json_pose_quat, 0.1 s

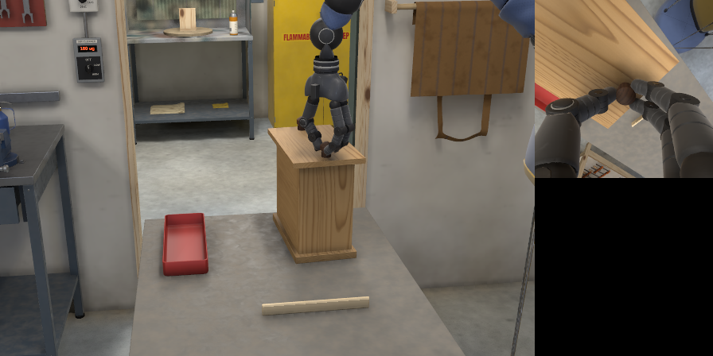R 657 -96 303, -1 1 -100, -80 59 2, 17, tips 0 -21 176, 15 19 178, -15 19 177. Base. Camera 668 1509 797, 8 -94 -34, -100 -8 -1
{"arm": {"position": [0.657, -0.096, 0.303], "rotation": [0.002, 0.451, -0.893, -0.008], "gripper": 0.017, "thumb": [0.000, -0.021, 0.176], "index": [0.015, 0.019, 0.178], "middle": [-0.015, 0.019, 0.177]}, "base": [0.000, 0.000, 0.000]}

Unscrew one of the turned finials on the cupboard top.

{"arm": {"position": [0.656, -0.094, 0.305], "rotation": [-0.001, 0.630, -0.777, -0.011], "gripper": 0.003, "thumb": [0.000, 0.001, 0.166], "index": [0.015, 0.001, 0.171], "middle": [-0.015, 0.002, 0.171]}}
